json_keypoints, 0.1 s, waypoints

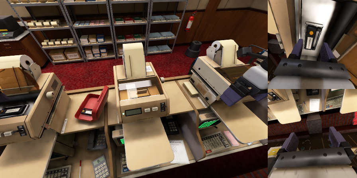R 351 -380 404, 0 0 -100, 0 -100 0, 94. L 592 548 262, 0 0 -100, 100 -1 0, 55. Base. Camera 237 -15 649, 65 -13 -75, -19 -98 0
{"right": {"points": [351.3, -380.3, 524.1, 351.3, -323.4, 404.1, 351.3, -437.4, 404.1]}, "left": {"points": [592.2, 547.4, 382.0, 629.7, 547.5, 262.0, 554.6, 548.0, 262.0]}, "base": [0.0, 0.0, 0.000]}

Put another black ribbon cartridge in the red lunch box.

{"left": {"points": [589.0, 558.0, 357.0, 626.7, 558.2, 237.0, 551.6, 558.8, 237.0]}, "base": [0.0, -0.3, 0.000]}
